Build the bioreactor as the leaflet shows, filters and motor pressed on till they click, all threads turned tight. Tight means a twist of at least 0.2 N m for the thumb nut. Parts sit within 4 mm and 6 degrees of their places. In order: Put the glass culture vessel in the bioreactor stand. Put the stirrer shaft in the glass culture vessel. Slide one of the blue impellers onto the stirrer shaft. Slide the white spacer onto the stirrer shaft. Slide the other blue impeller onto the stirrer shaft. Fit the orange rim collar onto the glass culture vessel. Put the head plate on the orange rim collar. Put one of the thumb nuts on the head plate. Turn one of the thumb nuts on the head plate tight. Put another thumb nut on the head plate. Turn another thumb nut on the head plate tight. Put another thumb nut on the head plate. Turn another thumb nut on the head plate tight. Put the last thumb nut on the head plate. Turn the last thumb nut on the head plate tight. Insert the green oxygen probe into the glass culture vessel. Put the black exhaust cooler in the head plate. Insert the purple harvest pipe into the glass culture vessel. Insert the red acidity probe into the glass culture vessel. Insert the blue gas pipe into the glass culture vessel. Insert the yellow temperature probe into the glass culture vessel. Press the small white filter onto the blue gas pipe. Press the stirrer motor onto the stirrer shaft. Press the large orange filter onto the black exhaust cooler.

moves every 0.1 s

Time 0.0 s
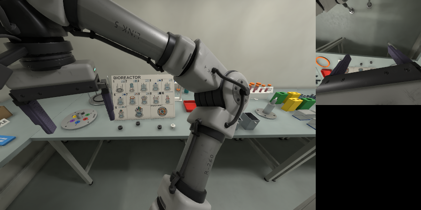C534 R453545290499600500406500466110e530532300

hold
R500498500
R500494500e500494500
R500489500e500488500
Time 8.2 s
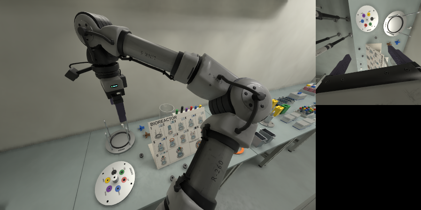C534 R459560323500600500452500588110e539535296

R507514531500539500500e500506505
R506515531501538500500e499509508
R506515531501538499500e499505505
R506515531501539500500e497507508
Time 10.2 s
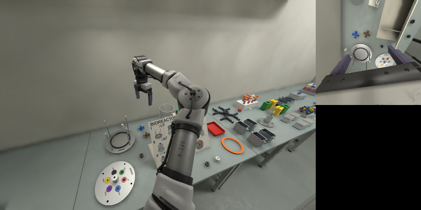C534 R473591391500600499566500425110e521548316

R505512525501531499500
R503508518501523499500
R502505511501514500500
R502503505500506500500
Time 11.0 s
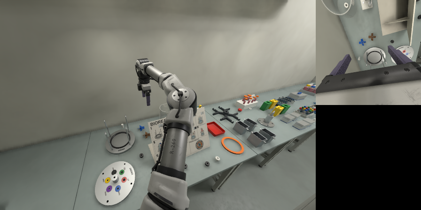C534 R475595399500600500534500406110e515551320

B509495500
B521488500
B532483500
B534482500
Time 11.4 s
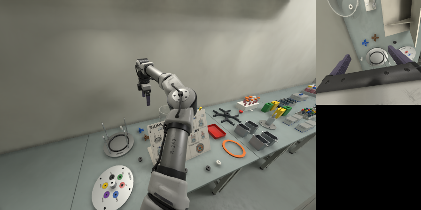C534 R475595399500600500534500406110e515551320

B526486500
R499498498 B512494500
hold
hold
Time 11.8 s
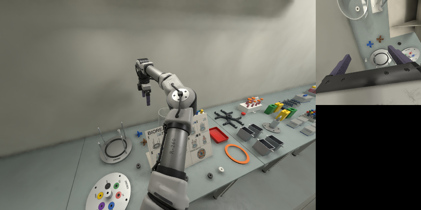C534 R475595399500600500534500406110e515551320

hold
hold
hold
hold
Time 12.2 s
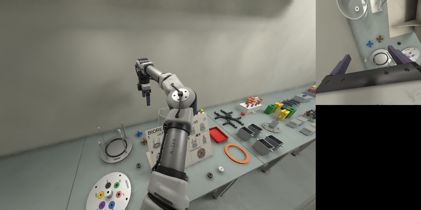C534 R475595399500600500534500406110e515551320

R503501498500496500460
R506504496500490500460
R511508493500482500460
R516510491500474500500
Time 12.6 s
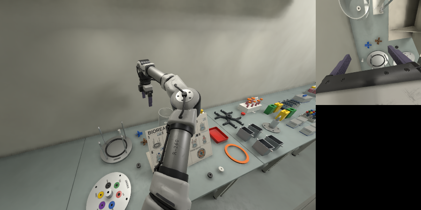C534 R478597398500600500548500412103e519551319

R519512491499467501460
R520514492499463501461
R520515494500462500500
R520515496500462500500
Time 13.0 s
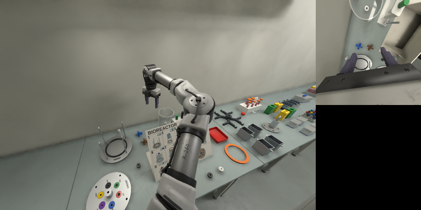C534 R486603394500600500585500448063e529555316

R519515499499462500500
R518515502499462500500
R516514505500462501500
R515515507500462501500
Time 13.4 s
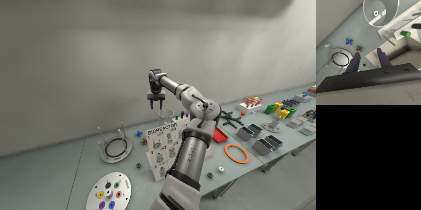C534 R494609395500600500600500502050e534560315

R515515509500462500500
R514515511500462500500
R513515515500462500500
R512515517500462500500
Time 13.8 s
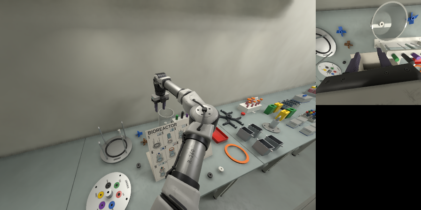C534 R500616400500600500584500555050e534566317

R510517518500463500500
R509519519500466500500
R506525515500475500500
R504530509500485500500
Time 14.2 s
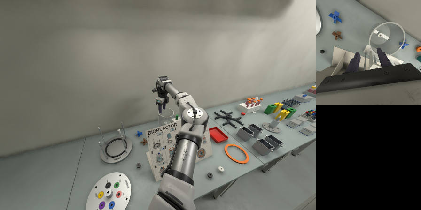C534 R504624407500600500549500587050e528572321

R501526504500493500500
R501517501
R500509500
R500504500
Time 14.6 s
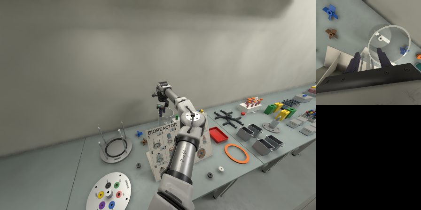C534 R505633408500600500544500590050e528576321

hold
hold
hold
R502504499
R503509498
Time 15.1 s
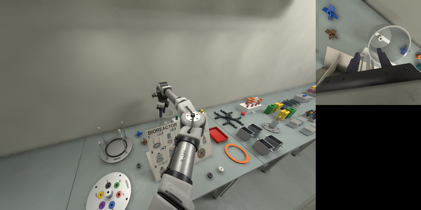C534 R505634408500600500544500590050e528577321

R504516498
R503521498
R502523498
R501522499
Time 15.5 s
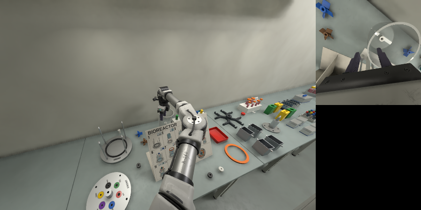C534 R506642407500600500544500590050e530581321

R501518500
R500513500
R500506500
hold
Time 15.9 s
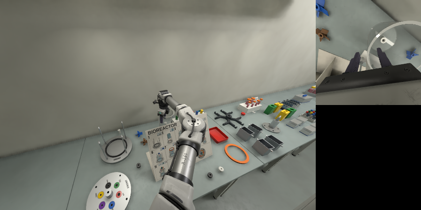C534 R506648407500600500544500590050e530584321

hold
R500500500500499500460
R500500500500499500460
R500500500500500500460
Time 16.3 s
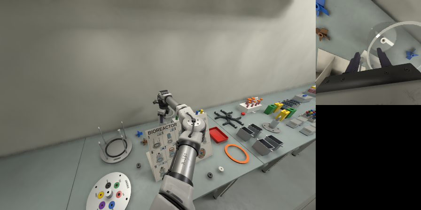C534 R506648407500600500543500590050e530584321

hold
R500500500500500500460
R500500500500500500467
hold
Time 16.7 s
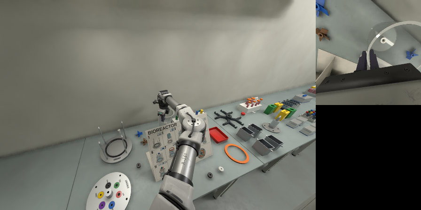C534 R506648407500600500543500590005e530584321

hold
hold
hold
R500492500
R500482500
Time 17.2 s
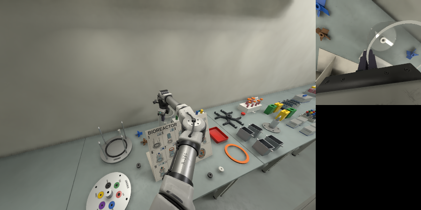C534 R506646407499600499543502590004e530583320

R500465501
R499449501
R499441500
R499441500
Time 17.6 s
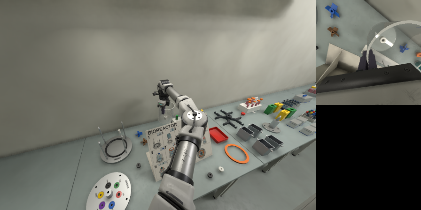C534 R506626407499600499543502590004e529574321

R498443500
R495446497502499499500
R484455488502497499500
R472465479501495499500
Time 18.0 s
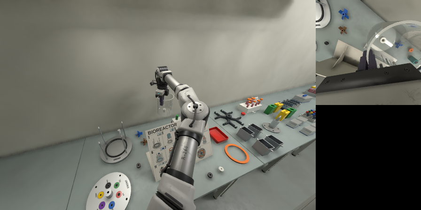C534 R501606403500600499541501591004e527564319

R462474473501493500500
R458479470501492500500
R457481469501492500500
R457481469501493500500
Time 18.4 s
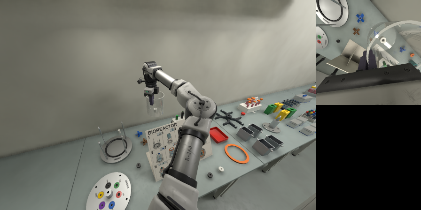C534 R483597390500600499530501595004e529557316

R456482469502493500500
R456482468502492500500
R456481468501492500500
R456481469501492500500
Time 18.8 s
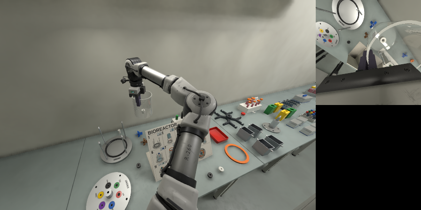C534 R464590377500600499519501598004e527552315

R456481469501492500500
R456482469501492500500
R457481469501493500500
R457481469502493500500
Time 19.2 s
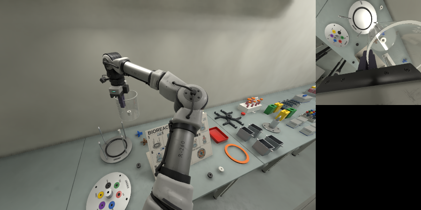C534 R445583363500600499508501600004e520547316

R457481469502492501500
R458483470502492501500
R459493471501493500500
R463505473501494500500
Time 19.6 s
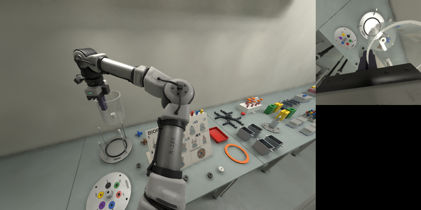C534 R427579350500600499496501600004e509544318

R473520480501495500500
R485529489
R494526496501499500500
R499517499
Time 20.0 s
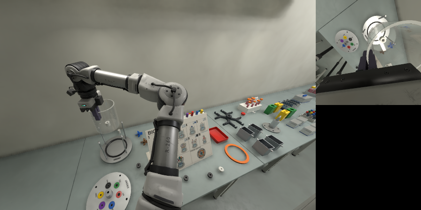C534 R421591346500600499492501600004e506548321

R500507499
R501502500
hold
R500499501502500500500
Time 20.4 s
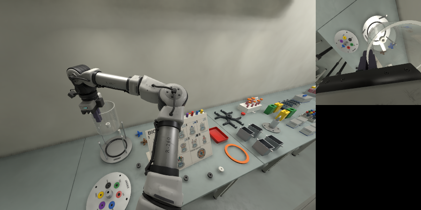C534 R421593346500600499493501600004e506549321

R500498500
hold
R500497500502500501500
hold
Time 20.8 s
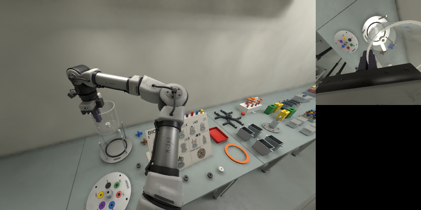C534 R421593346500600500492500600004e506549321

R501497500502500500500
R501498500
R500503500
R499511499502500500500
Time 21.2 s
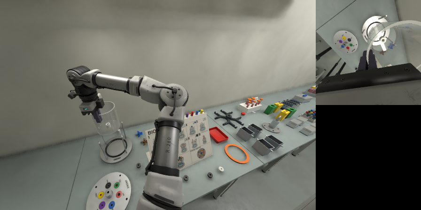C534 R421594346500600500492500600004e507549321

R499523499
R499534499
R500542500
R500547499
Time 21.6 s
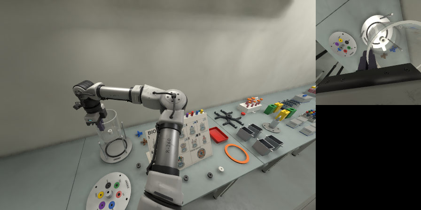C534 R421611346500600501492499600004e508555323

R501548499
R500547499
R500544499
R500540499
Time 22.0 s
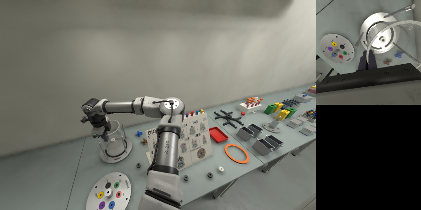C534 R421632346500600501493499600004e508565326

R500529499
R500519500
R500511500
R500509499
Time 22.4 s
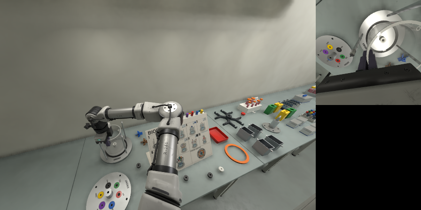C534 R421641346500600501493499600004e508570327

R500507500
R501505500
R500502500
hold
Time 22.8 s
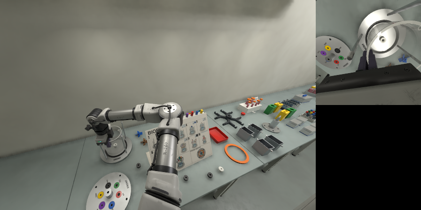C534 R421643346501600502493498600004e508571328

hold
R500498500501500500500
hold
hold
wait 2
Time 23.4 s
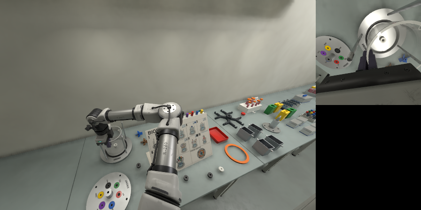C534 R421644346501600501494499600004e507571328

R500499500500500501525
hold
hold
hold
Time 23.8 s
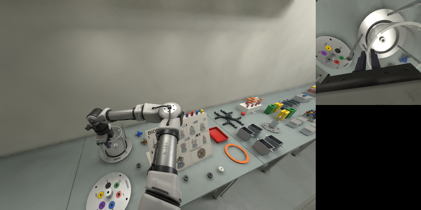C534 R421643346501600501494499600022e508571328

hold
hold
hold
hold
R499493499499499500500
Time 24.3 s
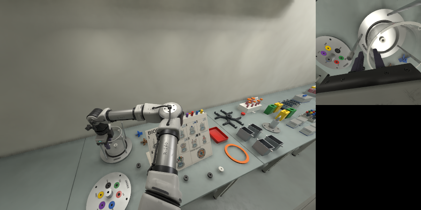C534 R421643346501600501493499600029e508571328

R500483499
R505469501500498500500
R512458502500497500500
R523457503500496500500
